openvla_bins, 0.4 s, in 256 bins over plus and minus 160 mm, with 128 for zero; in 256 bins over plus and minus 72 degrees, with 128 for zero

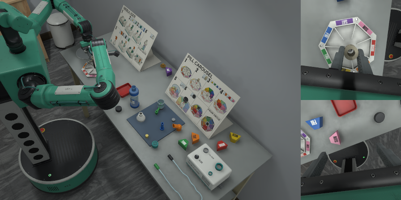R -269 -144 1485, -1 65 76, 39 71 -59, 110. L -383 -288 1733, 15 84 53, -88 35 -32, 28. Base. Camera 1239, 1 -65 -76

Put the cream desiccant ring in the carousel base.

128 128 128 128 128 128 255 128 147 150 128 128 128 43 128 128 128
